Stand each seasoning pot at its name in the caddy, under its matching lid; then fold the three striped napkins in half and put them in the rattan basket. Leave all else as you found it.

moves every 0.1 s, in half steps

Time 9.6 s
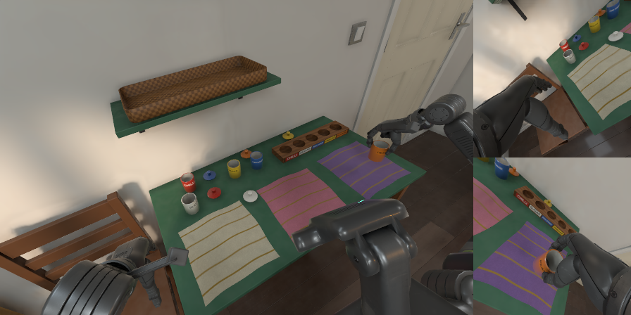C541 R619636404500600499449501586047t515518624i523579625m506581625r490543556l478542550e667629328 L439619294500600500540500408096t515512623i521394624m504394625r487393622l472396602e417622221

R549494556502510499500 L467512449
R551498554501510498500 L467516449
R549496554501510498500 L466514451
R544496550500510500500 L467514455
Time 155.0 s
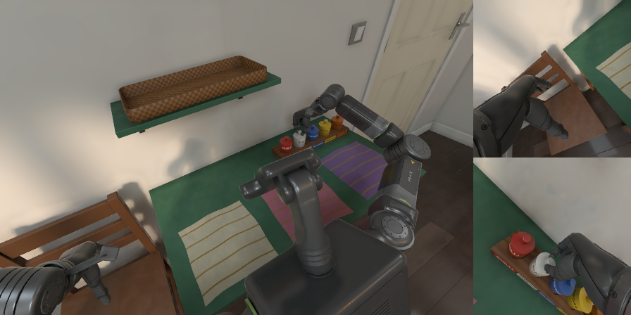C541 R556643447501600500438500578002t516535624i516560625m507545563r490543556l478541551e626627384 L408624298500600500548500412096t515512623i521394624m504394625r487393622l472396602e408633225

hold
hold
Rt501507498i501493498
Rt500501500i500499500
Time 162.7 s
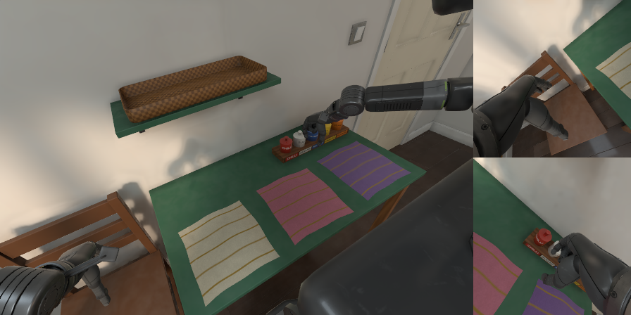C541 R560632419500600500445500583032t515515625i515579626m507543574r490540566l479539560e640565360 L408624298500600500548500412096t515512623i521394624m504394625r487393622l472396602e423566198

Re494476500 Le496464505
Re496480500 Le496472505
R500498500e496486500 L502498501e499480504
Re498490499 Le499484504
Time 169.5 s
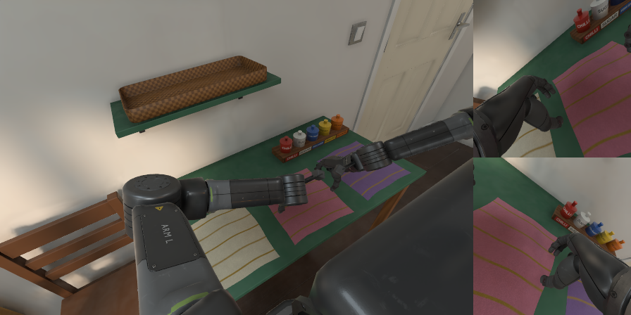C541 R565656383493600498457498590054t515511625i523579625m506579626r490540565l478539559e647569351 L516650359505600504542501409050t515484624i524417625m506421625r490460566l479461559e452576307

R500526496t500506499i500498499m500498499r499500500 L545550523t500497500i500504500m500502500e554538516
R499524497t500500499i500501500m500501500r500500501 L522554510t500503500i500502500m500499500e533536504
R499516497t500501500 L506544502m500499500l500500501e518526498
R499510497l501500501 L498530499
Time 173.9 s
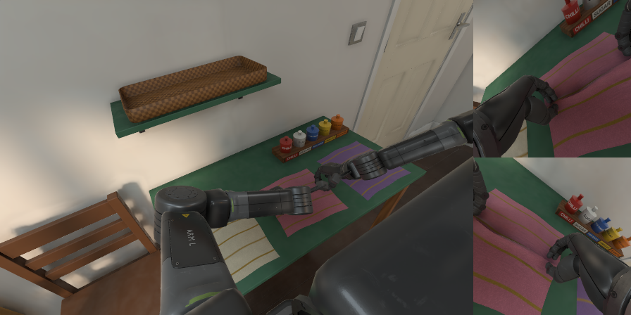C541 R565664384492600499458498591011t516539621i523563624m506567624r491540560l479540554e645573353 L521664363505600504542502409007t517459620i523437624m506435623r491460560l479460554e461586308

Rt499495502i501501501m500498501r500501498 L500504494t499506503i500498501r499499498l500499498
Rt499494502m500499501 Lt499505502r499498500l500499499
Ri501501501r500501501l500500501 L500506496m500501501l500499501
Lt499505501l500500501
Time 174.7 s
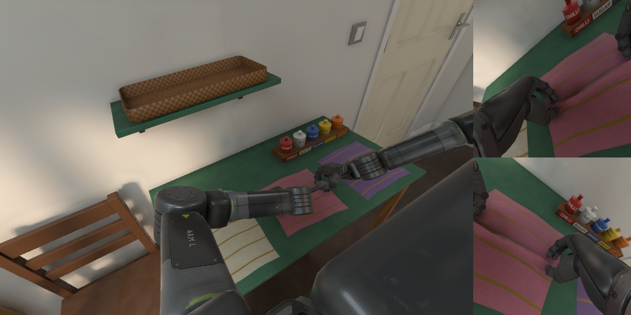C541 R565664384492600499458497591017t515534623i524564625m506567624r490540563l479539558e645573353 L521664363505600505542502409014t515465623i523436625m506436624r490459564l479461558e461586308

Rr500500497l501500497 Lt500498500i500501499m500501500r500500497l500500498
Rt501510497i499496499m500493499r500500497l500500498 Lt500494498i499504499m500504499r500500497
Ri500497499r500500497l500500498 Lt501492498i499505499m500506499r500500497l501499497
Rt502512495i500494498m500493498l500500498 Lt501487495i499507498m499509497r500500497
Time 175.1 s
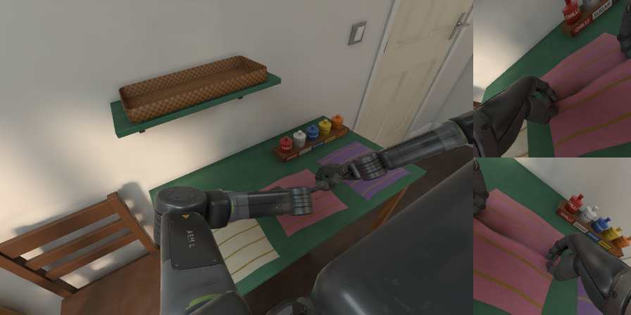C541 R565664383492600499458498591003t516543621i523558624m506563623r490541560l479540555e645573353 L521664362505600505542502409007t516460622i523439624m507436624r490460563l479461557e461586308

Rm500494498r500501497l500501498 Lt502485494i499507498m499511497l501499498
Rt502515494i499491497m499492497l500501498 L500506494t502484493i499509497m499511496r500500497l500500498
Rm499493498r499501498 Ll500500498
R500504496l500501498 L500504496r500499497l500500498
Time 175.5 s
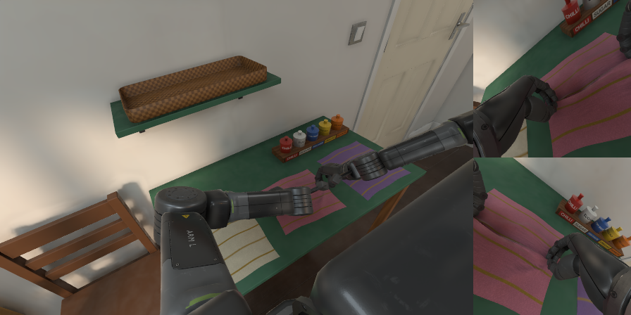C541 R565664383492600499458498591000t517547620i524558624m505557622r490542557l478541552e645573353 L521664362505600505542502409000t517453620i523441624m506443622r490460559l479460554e461586308

R500506496t501510496r500501499 Lt501488495m500506498l500499498
Rt500508497i498492498m500497499l500501499 Lt500490496i499508498m500505499r500499498
Rt500506498m500498500r500501499 Lt500492497i499507498m500504499r500499499l500499499
R501504496t501509496i498491497m500496499 Lt501489495i498509497m500506497l500499499
Lm500506497r500499499
R501506496t502516492i498487495m500493497 Lt501483492i498512496m500509496
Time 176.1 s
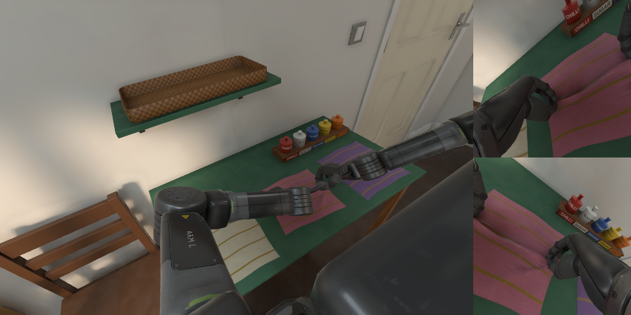C541 R565664383492600499458498591000t516547620i523557625m505556623r490543556l478542551e645573353 L521664362505600505542502409000t517453621i523441624m506444623r490458557l478458551e461586308

Rt502518491i498486495m500492496 L500506496t502482491i498513496r499499499
Lm499510496
Rt502519490m500492496 Lt502481490i498514495
Ri497486494m500491496 L500506496
Lm500510495
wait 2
R502502494 L501502496i497514495
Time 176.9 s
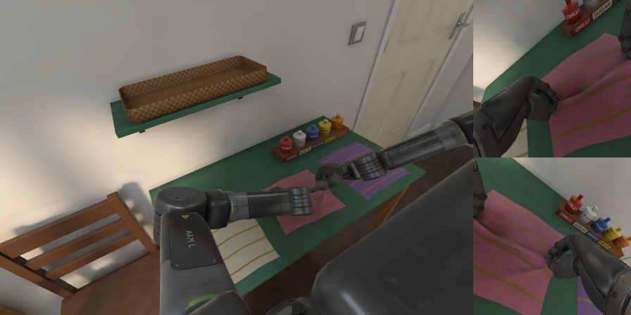C541 R565664383492600499458497591000t516547621i523557625m506555623r490543556l478542551e645573353 L521664362505600505542502410000t517453621i524441625m505446623r489457556l478458551e461586308

R502498494 L501498496
R501494496t502519490 L500494496
R499490497 L500490496t502480490
R498484499i498486494 L499486497
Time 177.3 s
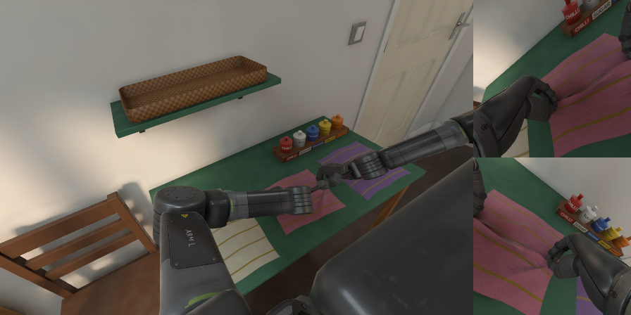C541 R566664383493600498458498591000t516548620i523556625m506554623r490543556l478542551e645572353 L521663362505600504542502409000t517453621i523441625m505446623r489457556l478458551e461586308

R498480499 L498482499
R501478498 L499480497i498515494
R499480497t502519490 L499478497
R499480497 L499480497t502480489
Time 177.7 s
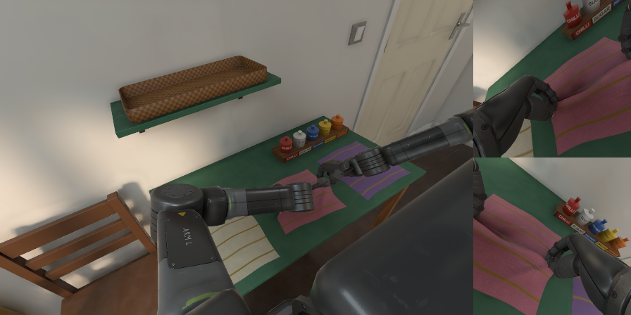C541 R566660383493600498458498591000t517550620i523553624m506555623r490543556l478542551e646571352 L521660362505600504542502409000t517453621i524441625m505446623r489457556l478458551e460584309

R498480499i497489496 L498480499
R499482497t502515492m499490495 L498482499t501479489
R499486497t502515492 L498486499
Ri497486494
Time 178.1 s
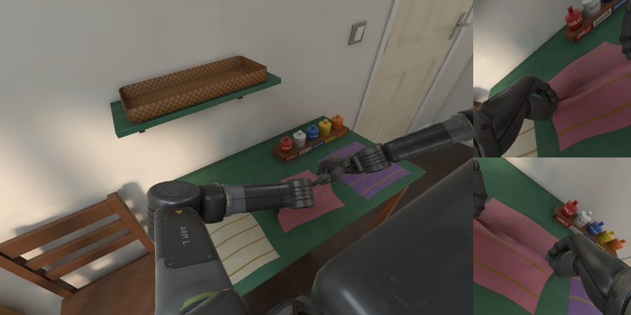C541 R565657383493600498458498591000t516552619i523555625m505554623r490543556l478542551e647569351 L521657362505600504542502409000t518453621i524441625m505447623r489457556l478458551e459583309

R500494500t502516492 L501496498
Lm500509495
Ri497486494m501490495
hold
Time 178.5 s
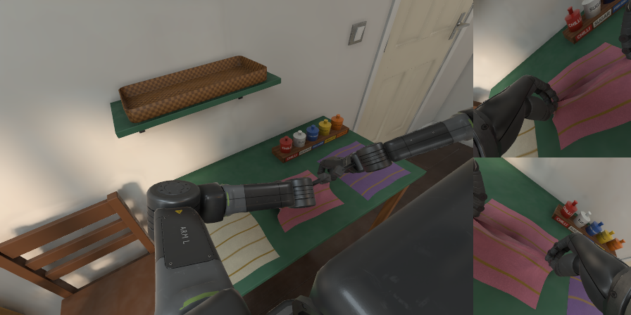C541 R566656383493600498458498591000t516553620i524555625m505555624r490543556l478542551e647569351 L521656362505600504542502409000t518453621i524441625m506447623r489457556l478458551e459583309

hold
Rt501516491i495485494m499489494
hold
hold
hold
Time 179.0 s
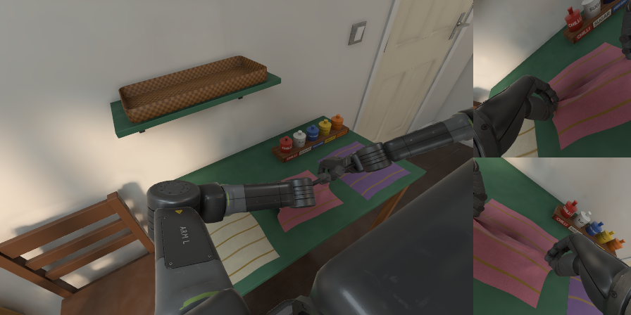C541 R566656383493600498458498591000t517553620i525554625m505555624r490543556l478542551e647569351 L521656362505600504542502409000t518453621i524441625m506447623r489457556l478458551e459583309

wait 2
R498502499 L498502499
R498506499 L497506501
R497512501 L497512501e504500501
R497514503 L497514503
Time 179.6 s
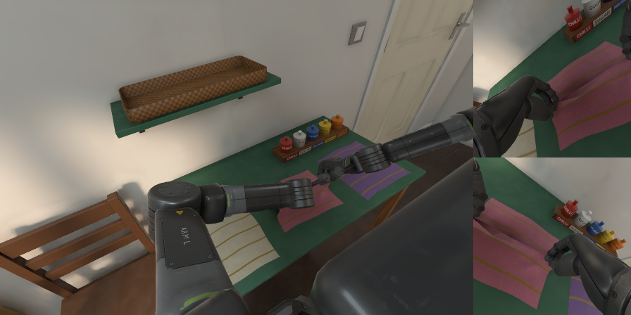C541 R565657383493600498458498591000t517553620i525554625m505555624r490543556l478542551e647570352 L521657362505600504542501409000t518453621i524441625m506447623r489457556l478458551e460583309

R497516503 L497514503
R497514503 L497516503
R497514503 L497514503
R497512503 L497512501
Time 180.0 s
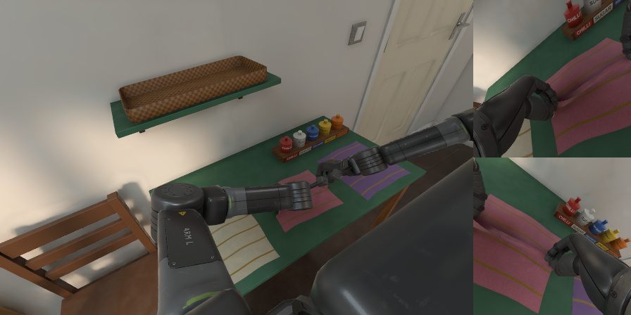C541 R565661384493600498458498591000t517553620i525554625m505555624r490543556l478542551e645572353 L520661363505600504542502409000t518453621i524441625m506446623r489457556l478458551e460584309

R497510501 L497510501
R497508501 L497508501
L498504499
hold
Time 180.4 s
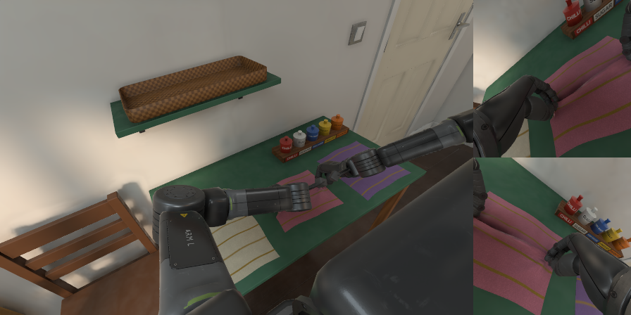C541 R565663385493600498458498591000t517553620i525554625m505555624r490543556l478542551e644573353 L520663364505600504542502409000t518453621i524441625m506446623r489457556l478458551e461585308

hold
Rm500489494
Rt501509495i497490496m500493496r500500501l500499501 Lt500486493i497511496m500505497r500500502l501501501
Rt499491502i499503499m501504499r500497503l501498503 Lt498504500i499500499m500495501r501503503l501502504
Rt499475504i499512500m501513501r500498506l500499505 Lt498519503i500491500m501486502r500502505l500501505
Rt499472505i499514500m501515502r500498508l501498507 Lt497523503i500489500m501484502r500501508l500501506
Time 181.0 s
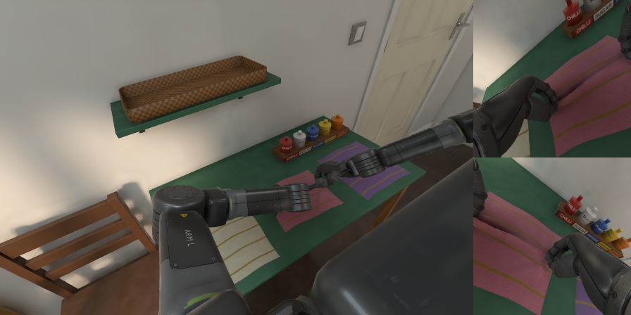C541 R565663385493600498458498591000t515544621i524558625m506559624r490540559l478540554e644573353 L520663364505600504542501409004t517459622i524439624m506441624r490460559l478460554e461586308

Rt500478503i500514501 Lt498519503i500491501m500489502
Rt499490501i500506500r500500504 Lt499508501m500496501r500500504l501501503
Rt500497500i500501500m500501500l500500501 Lt500502500
hold
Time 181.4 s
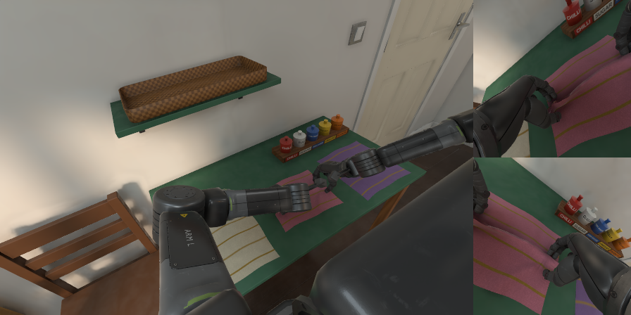C541 R565663385493600498458498591032t515523624i524570625m506570626r490540566l479539559e644573353 L520663364505600504542501409031t515476625i524430625m506430625r490460566l479461559e461586308

Rt500501500 Lm500501500
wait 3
R501490498 L500492500
R499480497 L498482499
R498468499 L498470499
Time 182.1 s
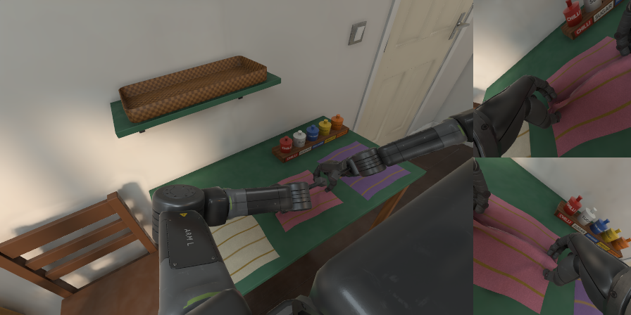C541 R565662385493600498458498591031t515524624i524570625m506570625r490540566l478539559e645572353 L520662364505600504542502409030t515476624i524430625m506431625r490460566l479461559e461585308

R495460502 L496462500501500498500e491474507
R491458514 L491460514e491472507
R483462528 L483464528e492474505
R476478542500498500500 L476478540500498500500e496484505
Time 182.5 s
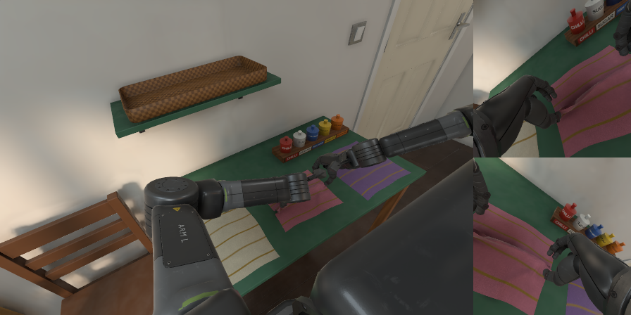C541 R563654387493600498458498591031t515524624i524570625m506570625r490540566l478539559e645569353 L519655367506600504542502409030t515476624i524430625m506431625r490460566l479461559e458580309

R470492551e471498525 L472490547e500490504
R470500553500498500500 L471500549e505496504
R470498553 L470500551502498501500e507496505
R470502551503498499500 L471502549e511498506
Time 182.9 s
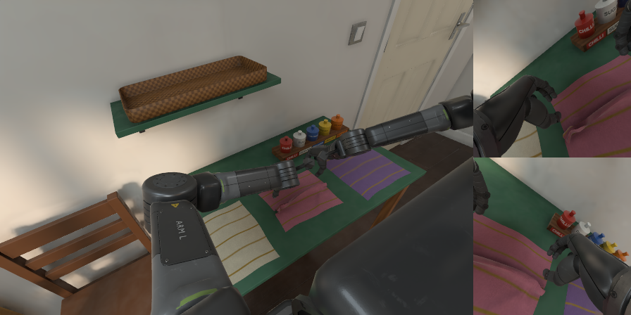C541 R557654398493600498456499590031t515524624i524570625m506570625r490540566l478539559e639569358 L513654377506600504543501410030t515476624i524430625m506431625r490460566l479461559e459579310

R474504548503498499500 L474504546e513502505
R480510537 L480512535501498498500e514506503
R487518523500498500500 L488520521
R493520508 L493520506
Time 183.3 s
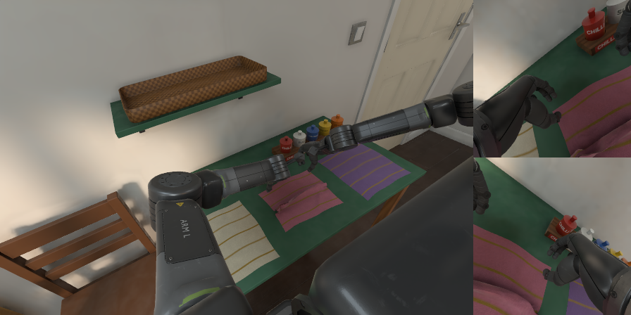C541 R553657406493600498455498589031t515524624i524570625m506570625r490540566l478539559e633571362 L509657385506600504544501410030t515476624i524430625m506431625r490460566l479461559e461580311

R497514501 L498514499
R499506497 L499506497
hold
R499498497
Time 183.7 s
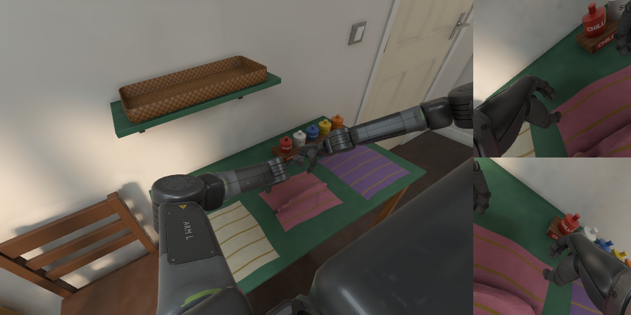C541 R553659407493600498455498589031t515524624i524570625m506570625r490540566l478539559e632572362 L509659385506600505544502410030t515476624i524430625m506431625r490460566l479461559e462581311

L499498497
hold
R499502502 L498502499
R496510505 L495508502499498502500
R495514509 L494514504e510522495
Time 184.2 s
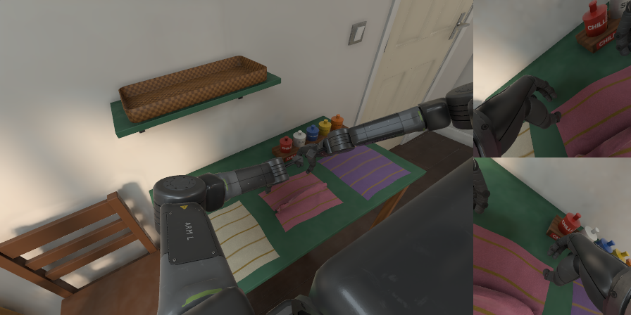C541 R552660408493600498455498589031t515524624i524570625m506570625r490540566l478539559e631573363 L508660385505600505545502411030t515476624i524430625m506431625r490460566l479461559e462581311

R493514508 L494516504e509528493
R496510505 L495512502502498501500e507524494
R497504501 L497504501502498501500
L501498498
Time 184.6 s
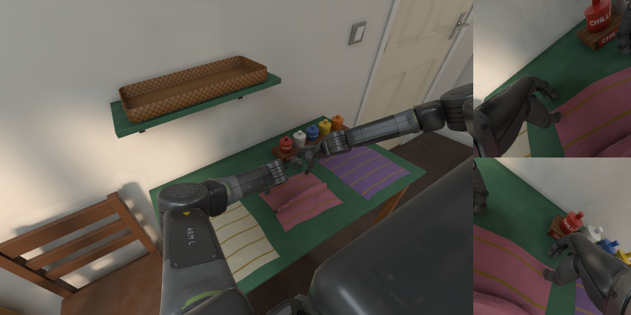C541 R552663409493600498455498589031t515524624i524570625m506570625r490540566l478539559e629574363 L507663386505600505546502411030t515476624i524430625m506431625r490460566l479461559e463586310

hold
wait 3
R499498497500498500500 L499500497
R499502497 L499502497
R499504497 L499504497
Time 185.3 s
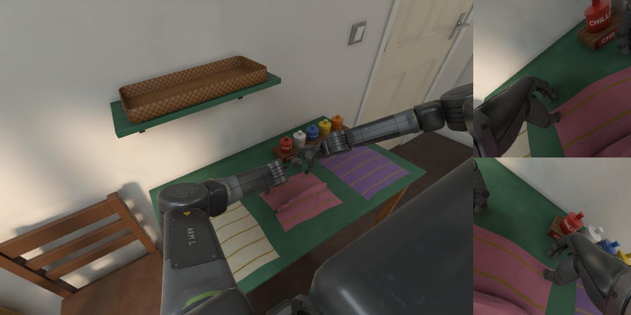C541 R551663409493600498454498589031t515524624i524570625m506570625r490540566l478539559e629574363 L508663386505600505546502411030t515476624i524430625m506431625r490460566l479461559e464586310

R499506497 L499504497
R499504497 L499506497
R501504498 L501506498
R501506498 L501506498
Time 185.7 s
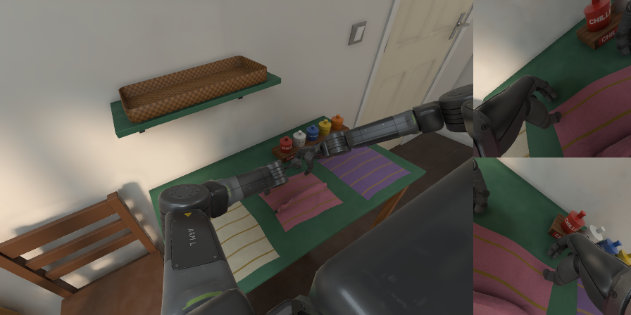C541 R551664409493600498454498589031t515524624i524570625m506570625r490540566l478539559e629575363 L508664386505600505546502411030t515476624i524430625m506431625r490460566l479461559e464586309

hold
L499506497t501499500
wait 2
Rm500499500
Rt500501500i500499500 Li500501500m500501500
Rt500507499i500497499m500497499r500500499l500500499 Lt501494499i500503499m500503499r500500499l500500499
Rt501513497i499494498m500494498r500500497l501500497 Lt502488498i499506499m500506498r500500497l500500497
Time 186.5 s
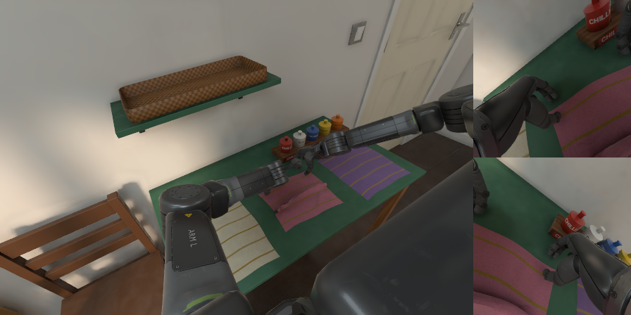C541 R551664409493600498454498589029t515524624i524568625m506569625r490540566l478539559e629575363 L508664386505600505546502411029t514476624i524432625m506432625r490460566l479461559e464587309

Rt501516496i499493498m500493497 Lt502485497i499507499m500507498l501500497
R500504500m500495499r500500497l501501497 Lt502486497r500500497l501499497
Rt499494502i501504502m500504502r500500503l500500503 Lt500505501i501497501m500496502r500500502l500500502
R498502499t499492503i501505502m500504502r500500503 Lt500506502i501497501m500497502r500500502l500500503
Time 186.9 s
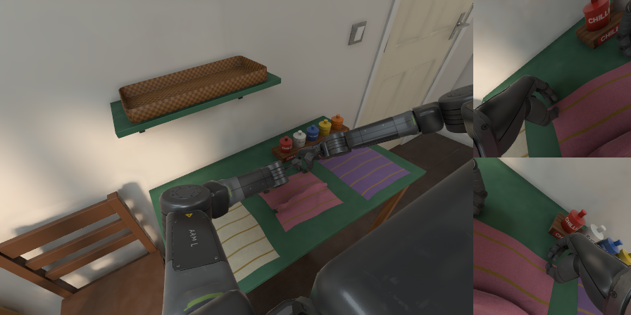C541 R552665409493600498454498589011t516537621i523563624m506562623r490540563l479539557e629575363 L508664386505600505546502411014t515466622i523437625m506437624r490460563l479461556e464587309

Rt500497502i500501501m500501502r500500501l500500501 Lt500508503m500497502r500500502
Rt500504499i499495499m500496500r500500497l500500498 L500504496t499504501m500499501r500500502
R502506494t501509497i499493498m500494498l501500497 L500506496t500498500i500503500m500502500r500500501
Rt501510497i500494499m500493498r500500497l501501497 Lt500493498i499506499m500505499r500500497l500500498
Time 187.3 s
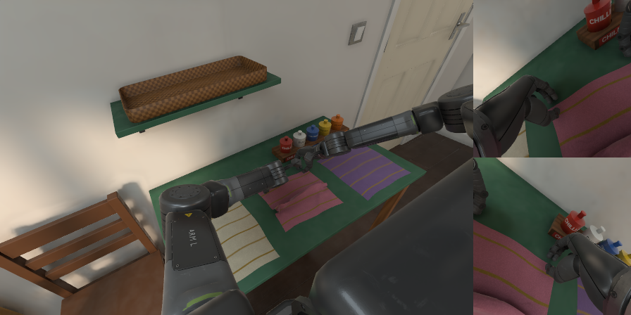C541 R551664410493600499454498589012t515537622i523562624m506564624r490540563l479539557e629575363 L507664387505600505546502411017t516467623i524435625m506436625r490460566l479461559e464587309

Rt501509497i500495499m500493498r500500497 Lt501486496i499509498m500508498r500500497l501500497
Rt501506498i500496499m500495499r500500497l500500498 Lt501485495i499508497m499507497r500500497
R500504496t500502500r500500497l500500498 Lt501489497i500504499r500500497l501499498
R500506494t499499502i500497500m500500501r500501497l500500498 Lt500498500m500501500l500500498
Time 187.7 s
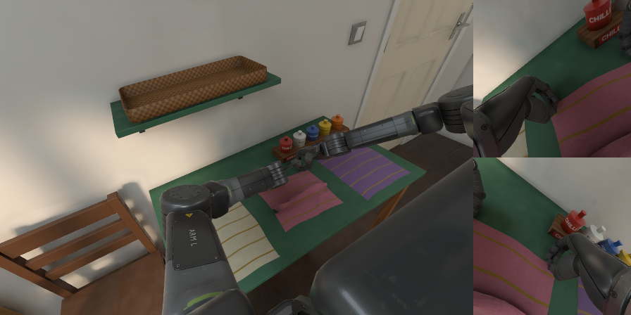C541 R551665409493600499454498589000t517547619i523559624m506556622r490540560l479540554e629576363 L507665387505600505546502411000t516455620i523444623m506444622r490460562l479461556e464587309

Rt500500501i499497500m500499501l500501498 Lt500499500m500501500r500500497l500500498
Rt500500501i500497500 L501504496i500501500m500501501r500499497l500500498
Rt499488504i501502502m500505503r500499506l500499505 Lt500500501l500499498
Rm500506503 Lt500502501i500500501m500500501r500499498l500499498
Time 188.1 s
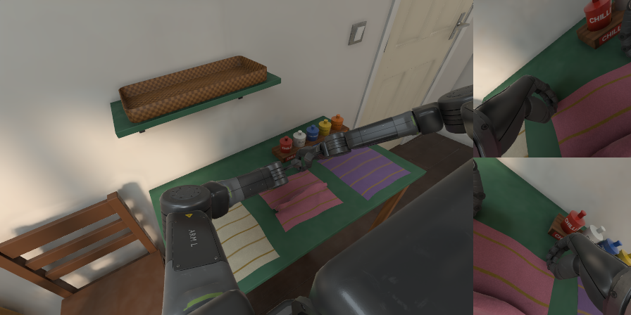C541 R551664410493600499454497589000t516543622i523558624m506556623r491540559l479540553e629576363 L507665387505600505546503411000t516455621i523445623m506445622r490459558l479460553e464587309

Ri501503501m500507503 Lt500503501i500499501m500499501
R500508494t499494502i501501501m500503502r499501503l500500503 L501506496t500501501i500500501m500500501r500499498l500499499
Rt499493502r500500502 Ll500499499
R500506496t499496501r500500502 Lt501494498i500503499m500503499r499498500
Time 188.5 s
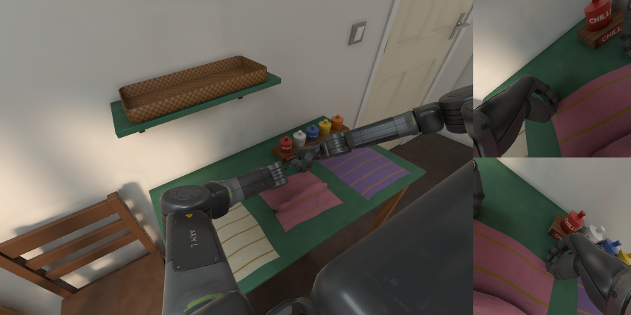C541 R551664409493600499454497589003t516540623i524558625m506557624r490540565l479539559e629576363 L507664387505600506546503411000t516457621i523445624m506446623r490458557l478459552e464587309

Rt500501500i500498499m500499500r500501500 Lt501491496i499505498m500505498r499499500
Rt500509497i499494497m500496498r500501498l501501498 L501506496t502483492i499509496m500508496
Rt502519493i498490496m500492496r500500497 L502504494t502481491i498510496m500508496
Rt503525488i498488495m499489494r500500497l501500497
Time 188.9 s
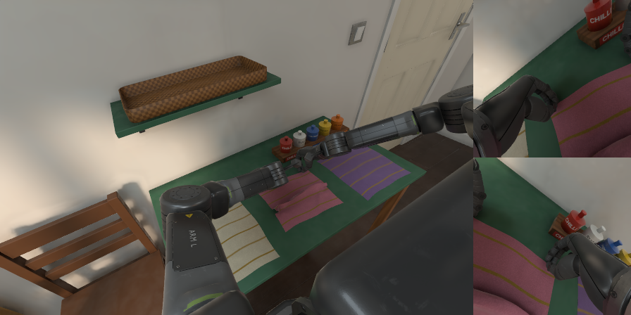C541 R551664409493600498454498589000t515544622i523553623m506553622r490541564l479540558e629575363 L507664387505600506546503411000t516453620i523446624m506449622r490457556l478458551e464587309

R500502500m499492496r500500497l500500498 Lt502482491i498511496m499508497
R498498499t503520490i498490496m500492497r500500497l500500498 L498498499500500500500i498513495m499508496r500499499
R499498497r500500497l500500498 Lm499508496
Rr500500497l500501498 Lt503482491m500508496
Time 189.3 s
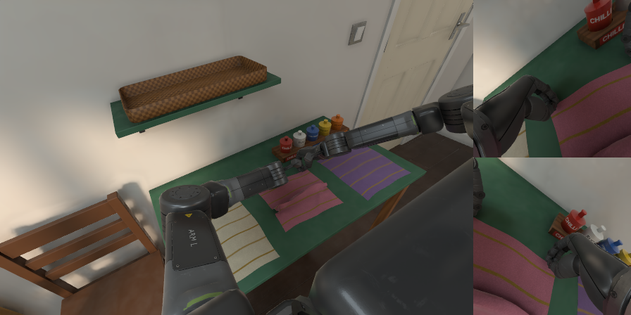C541 R552665409493600498454498589000t516548621i524552623m506551622r490540560l479540555e629575363 L507664387504600506546503411000t516452620i523446624m505450622r490457556l478458551e464587309

Rt503520490i497490496m499492496l500501498 L501500498
Ri497489496r500501498l500501498
Rt499491504i500504502m500504503r499500500l501500500 Lt502481490i497513495m499508496
R498498499t499496504i500499502m501500503r500499508l500498507 L501498498t498505504i500502501m500500503r500503510l501503509
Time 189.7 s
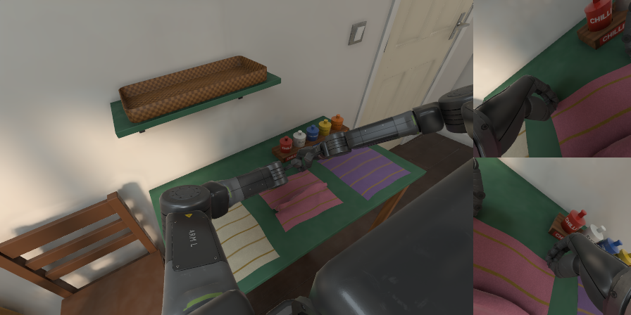C541 R552664409493600498454498589000t516547621i524553624m506551623r490541558l479541553e629575363 L507664387504600506546503411000t517452621i523446624m507450622r490457556l478458551e464587309

R498496499i500498501l500498507 L500496500m499501503e501506498
R497494501t499502501i500494499m500497501 L499492502t498502503i501504501m499502502e500510496
R497490501i500493498m500496500 L497488503t499497500i500506499m500503500e498510495
R497484503t500512495i498492497m499495497r500501499l500500499 L497484503i499507498m500502500e497504497
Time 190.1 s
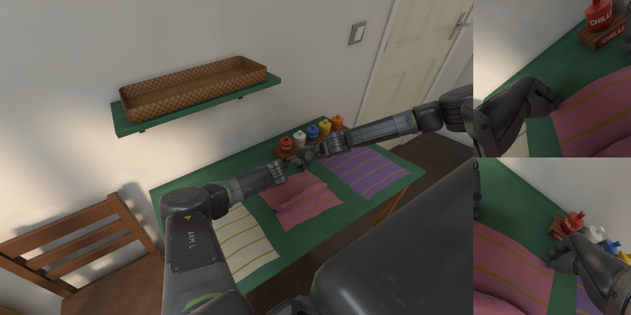C541 R551663410493600498454498589000t516544625i525551626m506550626r490540566l479539560e629575363 L507663387505600505546503411000t516457625i525448626m506451626r490460566l479461560e464588309

R497480503t502526489i495486495m499488493r500500497l501500497 L497480503t500489496i497507498m499506497r500500499l500499499
R497478503t503534483i493483492m498484490 L497480503t501477490i496512495m498511493r500500497l501500497
R497482503m500485491r500500497l501501497 L494480504t502469484i495517492m498515490l501500497
R499484504t500492502i499501500m502506503r500500497 L497484503t498502500i499501499m500496500r500500497
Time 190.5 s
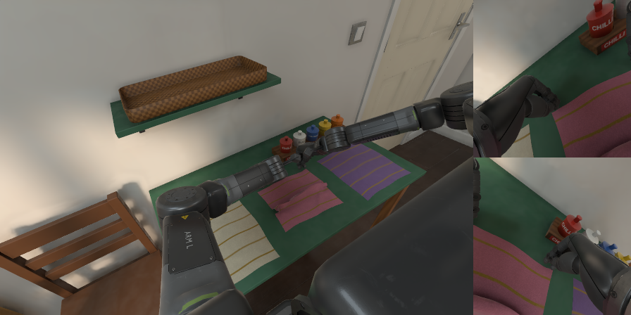C541 R551660410493600498454498589000t515555621i525548625m505541621r491540563l479539557e629573364 L507660388505600506546503411000t517454624i524448626m507454625r490460564l479461558e463587309

R499486504t500487503r499501499l500501499 L497488503r500499500l500499500
Rt499492502i498501500m501508504r499501502l500500502 L498492499t499497498i501506498m500498500r500500502l500500501
Rt500498501i498496499m501505503r500501499l500501499 Lt500485494i498511496m499505497r500500497l500500498
Rt499498500i499497499m500505503r500500497l500500498 Lt500489496i498509497m499504498r500500497l501500498
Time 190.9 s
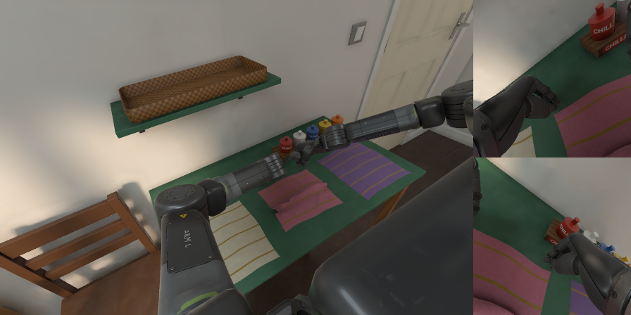C541 R551659411493600498454498589000t516554621i525550625m505541620r490541562l479540556e629572364 L506658389505600506546503411000t517455624i524447626m506452624r490460563l479461557e463587309

R499496497t498492502i500499500m500508505r500500497l500500498 Lt499498499i499504499m500499501l501499498
Rt498489502i500501500m500509505r500501499 Lt499500499i499503499m500498501r500499497l500499498
Rt498491502r500500503l500500502 Lt499500499m500498501r500499499l500499499
Rt497492502m499509506r500500504l500499503 Lr500500501l500500501
